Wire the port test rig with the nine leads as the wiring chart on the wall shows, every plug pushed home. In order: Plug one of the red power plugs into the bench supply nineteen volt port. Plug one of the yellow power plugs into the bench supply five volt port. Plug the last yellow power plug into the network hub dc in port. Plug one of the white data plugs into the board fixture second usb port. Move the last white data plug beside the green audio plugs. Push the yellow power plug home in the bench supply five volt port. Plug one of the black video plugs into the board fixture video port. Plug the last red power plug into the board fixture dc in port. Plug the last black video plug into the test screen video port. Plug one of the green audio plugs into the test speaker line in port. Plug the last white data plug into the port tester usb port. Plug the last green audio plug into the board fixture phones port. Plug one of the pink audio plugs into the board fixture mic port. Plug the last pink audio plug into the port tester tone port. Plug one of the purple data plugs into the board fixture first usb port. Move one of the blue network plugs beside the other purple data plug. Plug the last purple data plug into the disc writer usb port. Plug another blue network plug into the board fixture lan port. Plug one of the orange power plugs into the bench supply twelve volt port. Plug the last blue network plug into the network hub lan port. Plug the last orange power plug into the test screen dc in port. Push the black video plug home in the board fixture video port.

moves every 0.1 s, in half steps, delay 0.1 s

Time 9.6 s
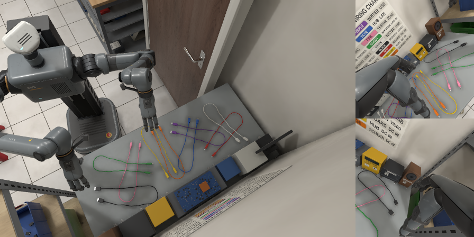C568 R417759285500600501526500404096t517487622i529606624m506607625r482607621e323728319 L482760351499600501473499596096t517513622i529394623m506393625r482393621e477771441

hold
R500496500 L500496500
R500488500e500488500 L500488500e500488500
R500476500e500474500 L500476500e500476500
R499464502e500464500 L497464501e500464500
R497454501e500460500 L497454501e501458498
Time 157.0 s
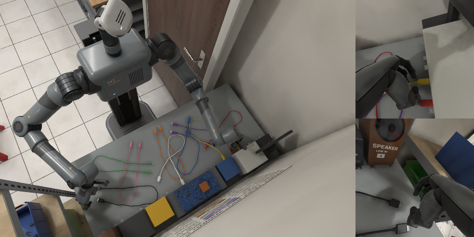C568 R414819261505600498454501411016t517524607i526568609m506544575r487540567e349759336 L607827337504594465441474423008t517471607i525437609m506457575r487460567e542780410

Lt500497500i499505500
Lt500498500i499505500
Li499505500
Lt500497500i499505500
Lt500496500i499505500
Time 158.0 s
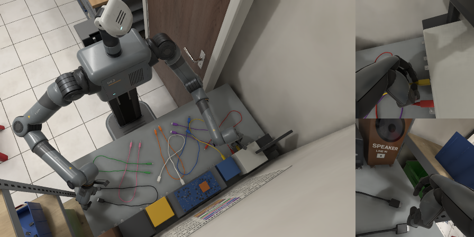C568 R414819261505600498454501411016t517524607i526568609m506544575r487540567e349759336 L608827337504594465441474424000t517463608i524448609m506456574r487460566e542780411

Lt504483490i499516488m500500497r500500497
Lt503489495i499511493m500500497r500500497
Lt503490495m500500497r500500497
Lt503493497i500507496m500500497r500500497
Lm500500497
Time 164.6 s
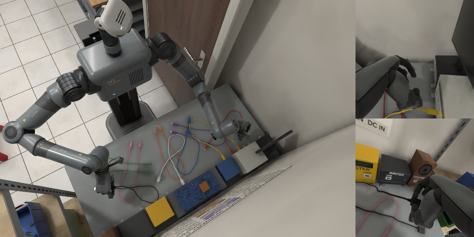C568 R445797274516598492496492400006t516530607i525560610m506545564r487542557e351745324 L615806347531590469447489416016t518476608i526431609m506456575r487460567e545779417

R570438553494458487500e500484494
R572440553497458486500e503494493
R571446555499458485500e508500490
R571456560503460486500 Le506496502
R573476567509464487500
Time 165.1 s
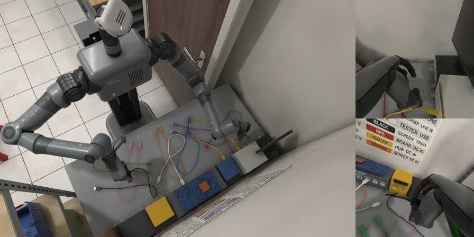C568 R464782290529596497534486407006t516530608i525560610m506545564r487542557e352742321 L615806347531590469447489416016t518476608i526431609m506456575r487460567e545779418

R573498573518468486500
R571512577524470488500
R569518576525472490500
R570520579526472493500e558558484
R570520579528472494500e563560488
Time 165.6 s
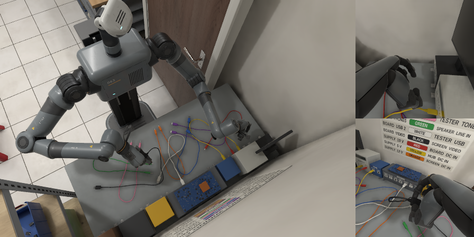C568 R484782311536590524559498419006t516530608i525560610m506545564r487542557e362752316 L615806347531590469447489416016t518476608i526431609m506456575r487460567e545779418

R570520579527472496500e569554488
R570522579527472497500e575550490
R572524579526472499500e580546492
R574526576521472502500e588540495
R579536567507474505500e600530491
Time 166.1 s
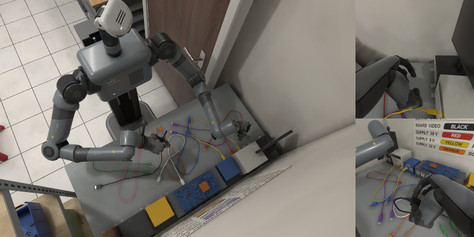C568 R503788334527580554578514439006t516530608i525560610m506545564r487542557e382766312 L615806347531590469447489416016t518476608i526431609m506456575r487460567e545779418

R583546556488474508500e611518489
R586554544470474510500e617504492
R586558538460476510500e617494496
R586560533455478506500
R587562531451478505500
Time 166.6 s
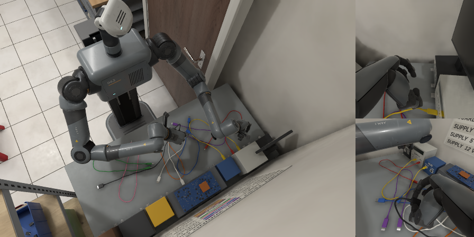C568 R525801346508591540590511458006t516530608i525560610m506545564r487542557e412770310 L615806347531590469447489416016t518476608i526431609m506456575r487460567e545779418

R584566528452478503500
R575566516455482500500
R554562487465490497500e556482515
R528558455476498495500e524482499
R503548431490504494500
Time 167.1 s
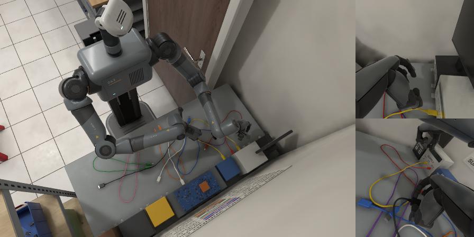C568 R545819347503600505596499471006t516530607i525560610m506545564r487542557e438764315 L615806348531590469447489416016t518476608i526431609m506456575r487460567e545779418

R489536423500508494500
R482530429504510495500
R484526436503508497500
R487524444501506498500
R489522451501504498500
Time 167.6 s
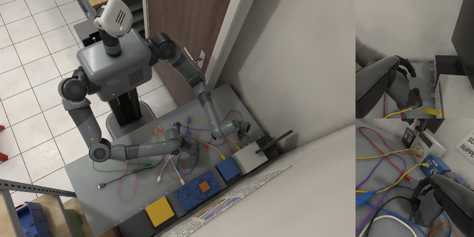C568 R542828328507600504593495464006t516530607i525560610m506545564r487542557e432764311 L615806347531590469447489416016t518476608i526431609m506456575r487460567e545779418

R489520457501504498500
R491516462e487504499
R493512467e491504501
R494510476
R498506489
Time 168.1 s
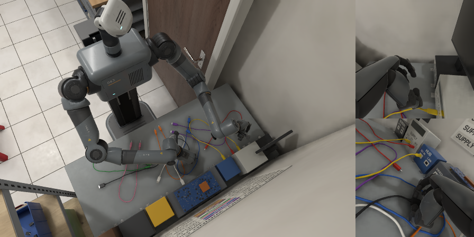C568 R540832318508600504592494462006t516530607i525560610m506545564r487542557e429764310 L615806347531590469447489416016t518476608i526431609m506456575r487460567e545779418

hold
hold
Rt506526486i498475480r500501499
Rt503513495i499486492
Rt500499500i500499500r500499500
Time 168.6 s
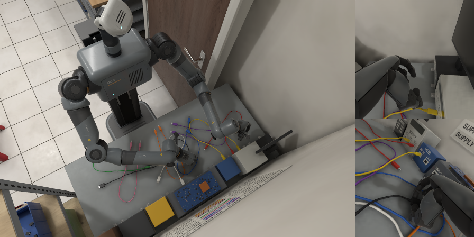C568 R540833317508600504592494462006t517530608i525560610m506545564r486543556e428764310 L615806347531590469447489416016t518476608i526431609m506456575r487460567e545779418

Ri500501500r500499501
Rt500498500i500502500
Rt500498500i500502500
Rt500496500i500503500
Rt501493500i501508499m500499504r500499504
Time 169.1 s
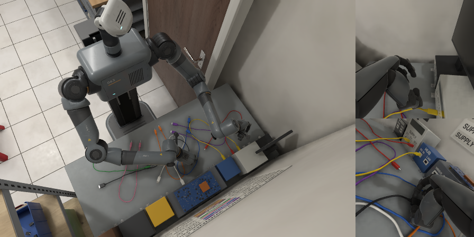C568 R540833317508600504592494462010t516528608i525563610m506545564r487542557e428764310 L615806347531590469447489416016t518476608i526431609m506456575r487460567e545779418

Rt501495500i501506499m500498507r500499505
Rt501499500m500498507r500499505
Rm500500506r500499506
R498492499m500501504
R498478499m500500502
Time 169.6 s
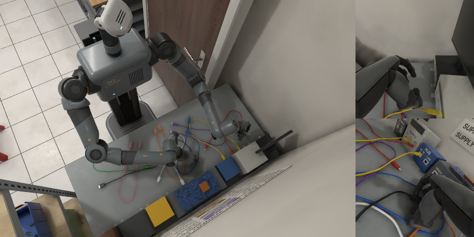C568 R540833317508600504592494462016t517523608i526569609m506543572r487540564e428764310 L615806347531590469447489416016t518476608i526431609m506456575r487460567e545779418

R496464500503502499500m500500502
R491454501504506500500r500500501
R477454500509512499500
R460462499515518499500
R440472500522526498500 L486500497501504498500
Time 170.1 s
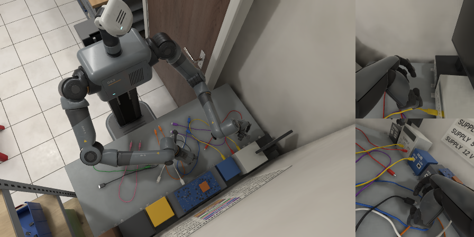C568 R536822317509599509590495456016t517524608i526569609m506544575r487540567e424761307 L615806347531590469447489416016t518476608i526431609m506456575r487460567e545779418

R425480501527532496500e417518498 L467502491502512501500
R412486500531538493500 L447504488502520501500
R403490501532542489500 L434504487502524501500
R398492503534544485500 L425506484502528501500
R395492505532544483500 L415508480502532501500e483514532
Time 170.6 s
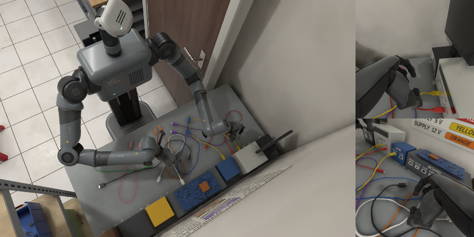C568 R513817318524593529569505428016t517524608i526569609m506544575r487540567e400765307 L602807344526590466434490425016t518476608i526431609m506456575r487460567e542782422

R393492499528544483500 L407510479502534501500e483512532
R393492493520542486500 L405510478502534501500e483512528
R400492483508538497500 L404514478503532503500e480512518
R408490467495532513500 L405516478503526503500e479512509
R415490452485526527500 L407522479504518501500e477514500
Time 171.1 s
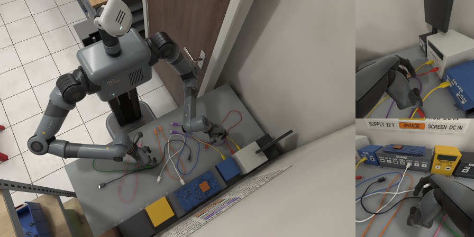C568 R486814316544584530538512408016t517524608i526569609m506544575r487540567e368762317 L576809338513591462415491448016t518476608i526431609m506456575r487460567e537785429

R420490446482522536500 L407528481506510502500e472516489
R422490442480520540500 L407530481506506502500e470516482
R424488443482520540500 L411530481506506502500e469516480
R424488443482520540500 L417528483e470514478
R425490445484520541500 L424524486503504503500e473512481
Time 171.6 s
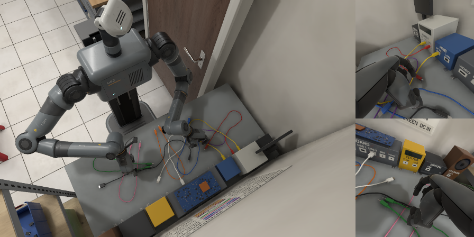C568 R463811300518598508515505401016t517524608i526569609m506544575r487540567e362752316 L550817333509593465411492456016t518476608i526431609m506456575r487460567e530790426

R434492449487518538500 L436522488503504503500e475510482
R444494455490516532500 L449518489504502501500e479506483
R462496470493512523500 L466512493
R484498487 L486504497
hold
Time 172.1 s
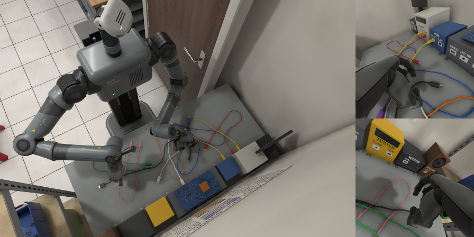C568 R447810289491600498501498400016t517524608i526569609m506544575r487540567e363747313 L536821330507594467410492457016t518476608i526431609m506456575r487460567e523792422

R500500500
hold
L507508488502508501500i500501500
L517518468502520501500t500494498i499506498m500500498r500500499
L522526459504526501500t500498500i500503500m500501500r500500501
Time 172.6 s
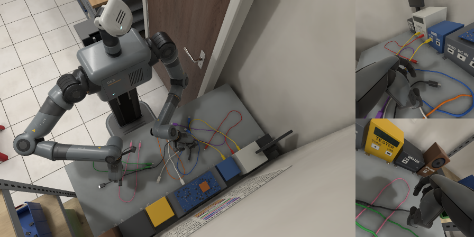C568 R447810289491600498501498400016t517524608i526569609m506544575r487540567e363747313 L537823328505594467408492461015t518476608i526432609m506456575r487460567e524792421

L521528461504528501500t500495499i499505499m500500499r500500499
L516530470502528501500t501490497i499509496m500500497r500500497
L512532481503528499500t500501501i500499501m500500501r500500501
L506528490503528499500r500500501e526490510
L503526497502528501500r500500502
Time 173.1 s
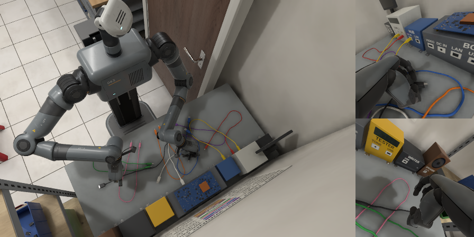C568 R447810289491600498501498400016t517524608i526569609m506544575r487540567e363747313 L541831320497595470401493487005t518469606i525439607m506456574r487460566e530789420

L502518501502520501500
L500508500i500499500
hold
hold
L502498501
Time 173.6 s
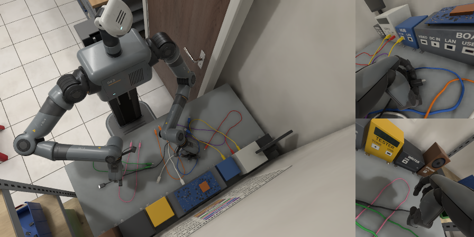C568 R447810289491600498501498400016t517524608i526569609m506544575r487540567e363747313 L541834320493596472400493498012t517473608i526434609m506456575r487460567e533788422

L509496499t500503500i500497500
L519494496
L521496495
L521498495
L521500495
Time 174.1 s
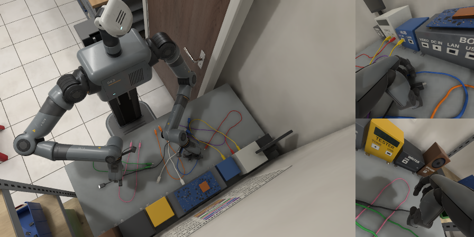C568 R447810289491600498501498400016t517524608i526569609m506544575r487540567e363747313 L545833319493596472400492498016t517476608i526431609m506456575r487460567e534787422

L520498497
L511490498
L498484499
L487480501
L481482504
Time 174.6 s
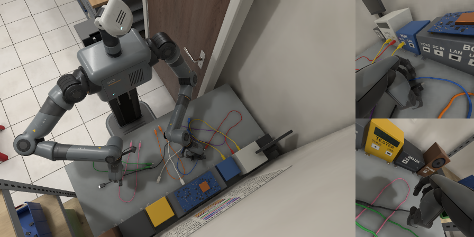C568 R447810289491600498501498400016t517524608i526569609m506544575r487540567e363747313 L547831318493596472400492498016t517476608i526431609m506456575r487460567e535786421

L488490504
hold
L500500500
hold
L498500499502498501500t500497500i500503500
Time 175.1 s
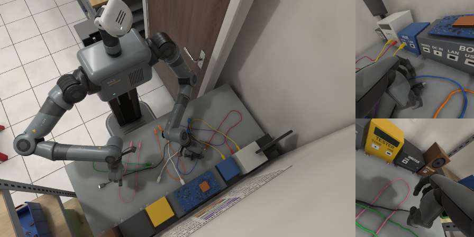C568 R447810289491600498501498400016t517524608i526569609m506544575r487540567e363747313 L545829319493596472400492498016t517476608i526431609m506456575r487460567e535787421

L496508500504490500500t500497499i500503499m500500499
L495516502507480498500t501491497i500508497m500500497r500500498e487504473
L495520502506480500500t500498500i500501500m500500499r500499500
L495520502504486500500t500495498i499506498m500500499r500500499
L499512502t499503502i500498502m500500502r500500501
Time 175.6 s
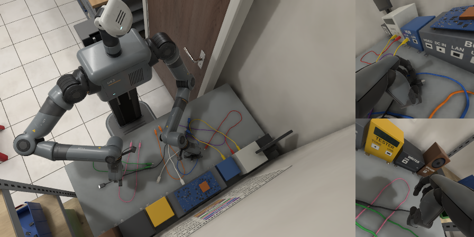C568 R447810289491600498501498400016t517524608i526569609m506544575r487540567e363747313 L544833319497597476401493485007t518470607i526436608m506456573r487459566e532788417

L500502500502498501500t500499499i500503499m500500501
Lt500502501i500497501m500500501
L500500500500500500500i500498501
Lt500499501i500501501
Lt500496501i500504501
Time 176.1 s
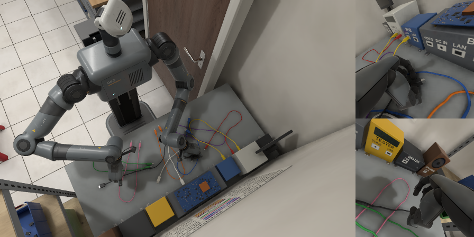C568 R447810289491600498501498400016t517524608i526569609m506544575r487540567e363747313 L544834319497597477402493483008t518471607i526436609m506456575r487460566e531788416

Li500505500
Lt500496500i500505500
Li500505500
Lt500498500i500505500
Lt501498498i500504497
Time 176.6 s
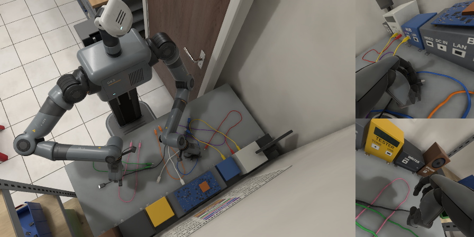C568 R447810289491600498501498400016t517524608i526569609m506544575r487540567e363747313 L544834320497597477402493483000t517467608i525443609m506456575r487460566e531788416

Lt502487492i499513490m500500498r500500498
Lt504477485i498521483m500500497r500500497
Lt504475484i498522482
Lt504474484i498524481m500500497r500500497
Lt505474484m500500497r500500497
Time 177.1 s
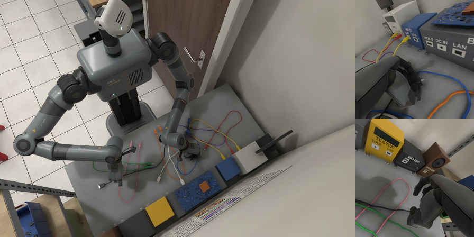C568 R447810289491600498501498400016t517524608i526569609m506544575r487540567e363747313 L544834320497597477402493483000t518466607i525444608m506456572r487460564e531788416

Lt505474483m500500497
Li498525480m500500497r500500497
hold
L500500500499498502500m500500497r500499497
L496498499500490517500
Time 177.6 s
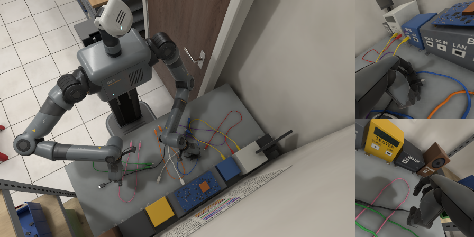C568 R447810289491600498501498400016t517524608i526569609m506544575r487540567e363747313 L544834320497597477402493483000t517465607i525444609m506456567r487460559e531788416

L494496498500482534500m500500497r500499498
L493494495498478540500
L493496495498476540500
L494498498497478542500m500499499r500499499
L494498498492480542500e488504493
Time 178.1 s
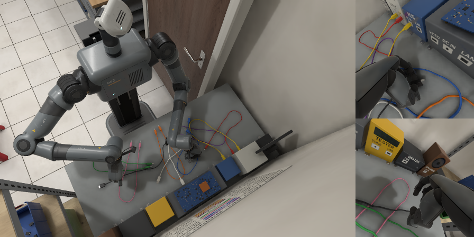C568 R447810289491600498501498400016t517524608i526569609m506544575r487540567e363747313 L542833318471591472414462466000t517465608i525444610m506456564r487458557e527789413

L494498498491480539500
L494500498490480541500
L494502498489482541500e489504502
L494502498487482538500e506500511
L496506499493490525500
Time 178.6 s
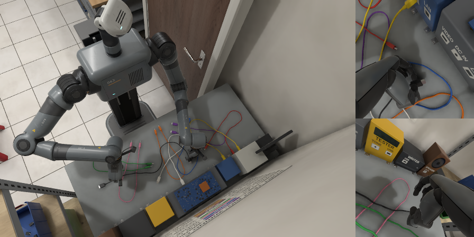C568 R447810289491600498501498400016t517524608i526569609m506544575r487540567e363747313 L539831317446572456442430458000t517466608i525445610m506455564r486457556e523791412

L497508501
L496508500501500503500
hold
L496508500503500499500
L497508501508504490500
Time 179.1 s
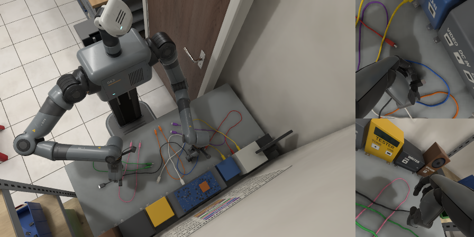C568 R447810289491600498501498400016t517524608i526569609m506544575r487540567e363747313 L539831317443567452449426457000t517466608i525445610m506455564r486457556e524791414

L497508501513506484500
L499510502515506482500
L500512500515504484500
L501512503510502491500
hold
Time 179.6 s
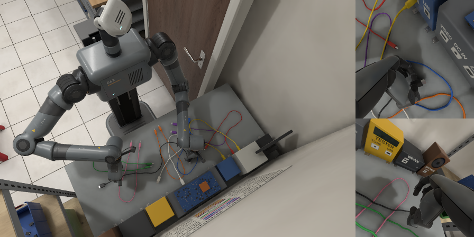C568 R447810289491600498501498400016t517524608i526569609m506544575r487540567e363747313 L539832317450578462438437453000t517466608i525445610m506455564r486457556e525789410

hold
L497502503501504496500
L490498503500506494500
L478498500500504496500
L471500497
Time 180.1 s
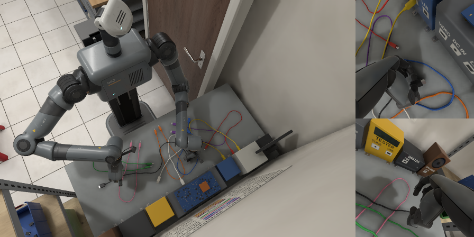C568 R447810289491600498501498400016t517524608i526569609m506544575r487540567e363747313 L538832317453581464434441454000t517466608i525445610m506455564r486457556e525789410

L479504498
L494510500i498524478
hold
hold
L500510500
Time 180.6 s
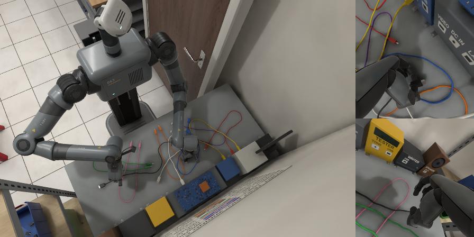C568 R447810289491600497501498400016t517524608i526569609m506544575r487540567e363747313 L534832317453581464433441454000t517466608i525445610m506455564r486457556e524790410

hold
L500508500500500500500
L500508500502500490500e506498502
L500506500505498481500e507496498
L500506500506498479500
L500508500506500483500
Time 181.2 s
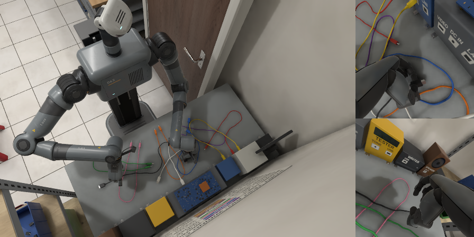C568 R447810289491600498501498400016t517524608i526569609m506544575r487540567e363747313 L534832317459584465430446453000t517466608i525445610m506455564r486457556e524790410

L500506500504500491500
hold
L502504501
hold
Lt504479487i499519484
L506502502500500494500t501492497i499507496
